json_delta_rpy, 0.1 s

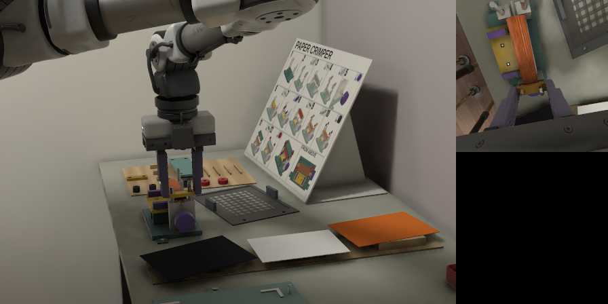R 480 219 804, 0 1 -100, 99 13 0, 42. Base. Camera 429 -958 1191, 10 96 -27, 99 -12 -3

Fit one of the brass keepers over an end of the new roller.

{"arm": {"position": {"x": 0.2, "y": 0.5, "z": -1.9}, "grip": 0.33}}
